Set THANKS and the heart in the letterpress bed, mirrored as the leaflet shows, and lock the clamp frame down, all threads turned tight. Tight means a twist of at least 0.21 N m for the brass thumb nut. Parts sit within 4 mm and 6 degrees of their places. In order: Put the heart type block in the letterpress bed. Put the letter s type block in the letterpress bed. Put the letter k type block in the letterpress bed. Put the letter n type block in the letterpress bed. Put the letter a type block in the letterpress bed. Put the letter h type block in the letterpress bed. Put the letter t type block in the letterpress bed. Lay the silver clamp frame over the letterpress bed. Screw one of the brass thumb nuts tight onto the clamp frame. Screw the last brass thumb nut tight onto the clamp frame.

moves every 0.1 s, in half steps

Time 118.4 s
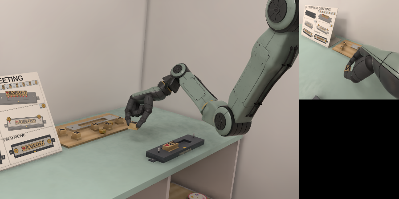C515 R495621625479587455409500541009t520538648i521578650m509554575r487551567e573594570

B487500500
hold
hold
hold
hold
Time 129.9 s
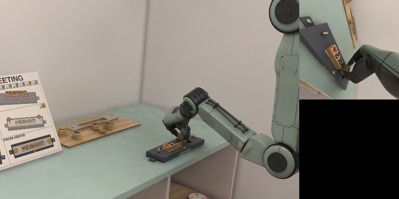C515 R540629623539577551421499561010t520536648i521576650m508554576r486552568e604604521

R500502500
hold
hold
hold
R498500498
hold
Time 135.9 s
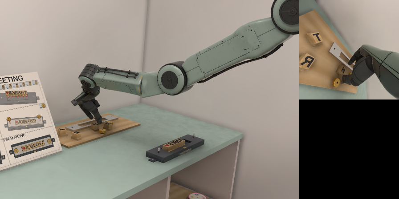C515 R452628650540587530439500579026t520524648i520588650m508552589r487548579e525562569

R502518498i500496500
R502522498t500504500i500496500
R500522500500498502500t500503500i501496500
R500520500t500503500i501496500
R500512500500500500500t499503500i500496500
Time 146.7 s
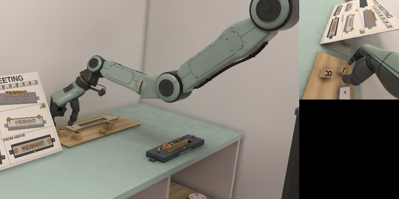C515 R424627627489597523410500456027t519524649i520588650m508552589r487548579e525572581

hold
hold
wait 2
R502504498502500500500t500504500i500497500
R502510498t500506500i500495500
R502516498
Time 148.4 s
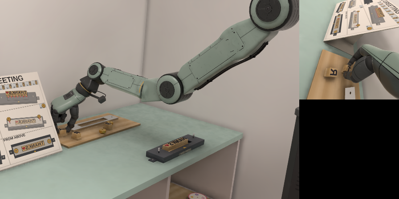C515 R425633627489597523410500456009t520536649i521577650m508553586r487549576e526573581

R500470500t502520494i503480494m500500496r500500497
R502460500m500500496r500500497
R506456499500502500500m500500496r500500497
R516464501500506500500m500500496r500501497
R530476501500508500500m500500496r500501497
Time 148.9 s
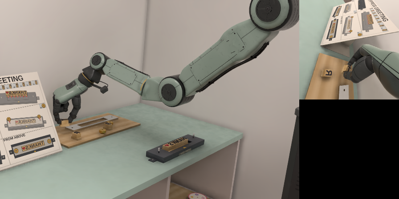C515 R427623627489596524409500459009t520537649i521577650m508553580r487549572e527575580

R554490501500514500500
R577498503500520500500m500500497r500501497
R595502504500524498500
R605500505500528498500m500501498r500501498
R617502506500532498500
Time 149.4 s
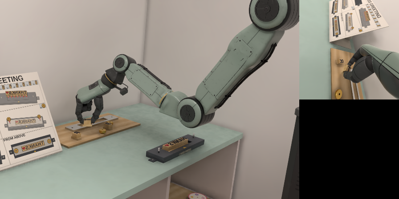C515 R451622628494596526402500479009t520537648i521577650m508553576r487551568e544589572

R629502505500534498500
R639502506500536498500
R649502507500540498500r500501499
R653502507500542498500
R653502507500540498500
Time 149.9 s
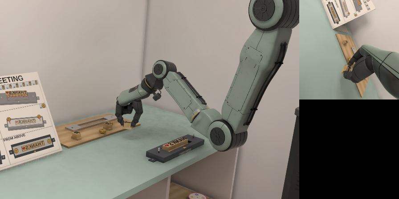C515 R491622629503596526401499515009t520537648i521577650m508554576r487552567e568601556

R651502509500540498500
R653502509500542496500
R649502507500540496500
R637502506500536498500
R621502506500532496500
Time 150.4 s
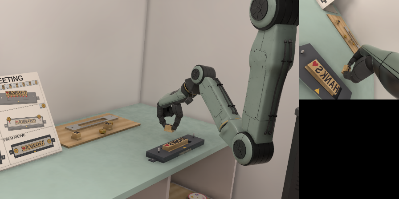C515 R531622631511597523413498549009t520537648i521577650m508554576r487552567e585604538

R599502506500528496500
R573506506500520496500
R549514504500514496500
R528520504500508498500
R512524501500504498500
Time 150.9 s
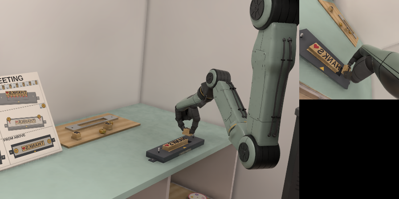C515 R547625632515597521421499561009t520537648i521577650m508554576r487552567e587604530

R504524500
R500518500
R500508502
R500504500
hold
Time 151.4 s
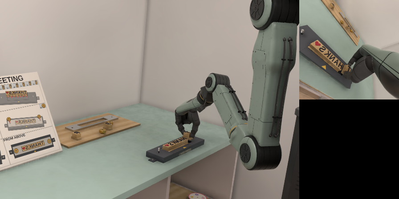C515 R547629632516596521421500561009t520537648i521577650m508554576r487552567e588604529

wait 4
R500500498
R498500496
R496500494
R496500494
R497500494
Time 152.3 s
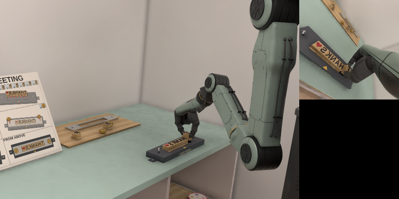C515 R546629631516596521421500562009t520537648i521577650m508554576r487552567e588604528

R498504496
R498510498
R500514500
R500516500
R500514500
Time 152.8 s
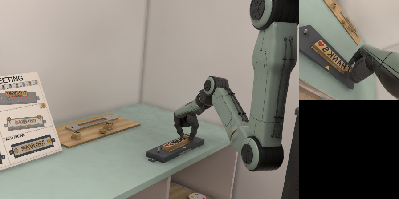C515 R546631630516596521421500561009t519537648i521577650m508554576r487552567e589604527

R500512500
R500508500
hold
R500504500498500500500
hold
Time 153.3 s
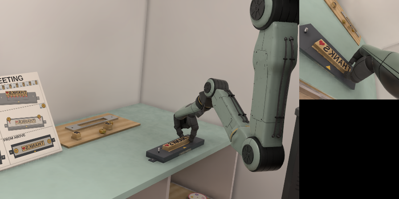C515 R546633630516597521421500561009t519537649i521577650m508554576r487552567e589604526

hold
Rt502517495i503483495
Rt500504500i500499501m500500502r500500501
Rt500484503i499521503m500499506r500499504
R500506500t499464502i498535502m500497507r500497507
Rt499460500i498543498m500499506r500499508
Rt501469497i500530496r500499507
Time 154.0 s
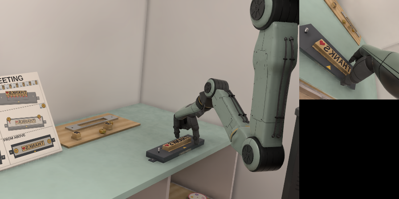C515 R546633630516597520421500561056t518505652i519610652m508551583r487549574e589604526

Rt501482496i501515496m500501507r500499506
hold
hold
hold
R500498500i500498501
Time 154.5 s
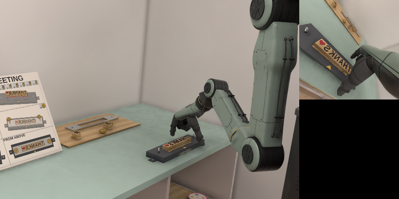C515 R546633630516597520421500561082t519487648i519625648m508552590r487548580e589604526

R500492500t500503501i500491502
R500484500t500507501i500487501
R500472500t500510501i500487501
R498462502t500511500i500490499
R490466505t500510500i500490500
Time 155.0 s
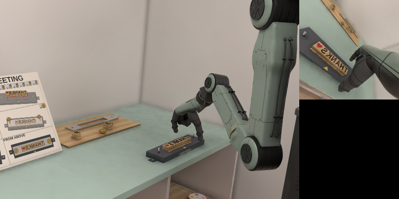C515 R546627630516597521421500561063t520498649i520609650m508552590r487548580e588604528

R479474508498500502500t500510500i500489494
R457486518496500502500t500510499i500491491
R434496526496498502500t500510495
R409500538494500504500t501511488i501497493
R388500546493500507500t501507497i500496498m500500499
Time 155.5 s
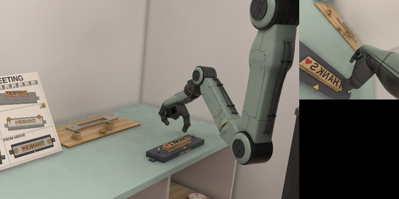C515 R531624636514598517421500561040t520515644i520595640m508552590r487548580e583604542

R372498551493500507500t499496504i500499498m499500500
R364498554493500509500t499497502
R362498554493498509500t500502492
R362498554493498509500t500508496i500496500m500500499r500500499
R368498553493500509500t499500497i500500499m501500500r500500501
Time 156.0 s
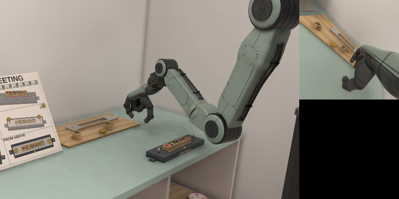C515 R494624651509599509421501561035t520518640i520593638m507552590r487548580e563598567

R376498551495500508500t500500498i500501500r500500501
R384498546495500508500t500503498i500498499m500500499r500500499
R393498543495500508500t501501497i500501500m499500500r500500499
R399500541497500508500m500500501
R407500538497500508500m500500501r500500501
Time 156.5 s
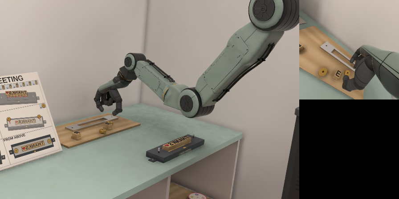C515 R462624663504600502421502561034t520519637i520593638m507552589r487548579e543582584

R421504533497500508500t500499499
R444512525
R467522515500500504500
R485528507
R496528504
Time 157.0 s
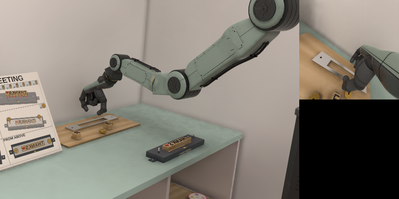C515 R448628668501600499421501561036t520518636i520594638m508552590r487548580e533571592

R500520502
R502512502
R502506500
hold
R500502500
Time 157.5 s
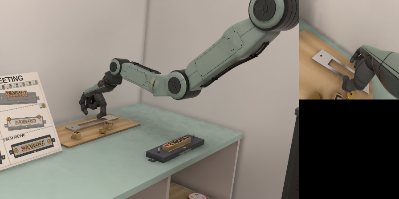C515 R448631668500600500421500561036t520518636i520594638m508552590r487548580e534572591

hold
hold
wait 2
R502502500
R502510500
R500518498
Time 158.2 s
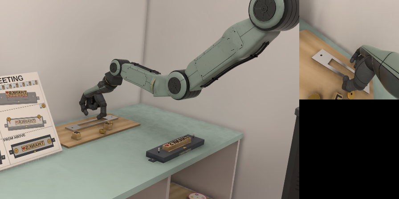C515 R448632668500600500421500561036t520518636i520594638m508552590r487548580e534572591

R500522498
R500524500
R500526500
R500522500
R500514500
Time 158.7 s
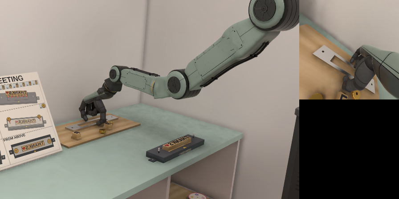C515 R448639668500600500421500561036t520518636i520594638m508552590r487548580e533571592

R500508500
hold
hold
R500510500t501504494i501497494
R500512500t501505493i501495493
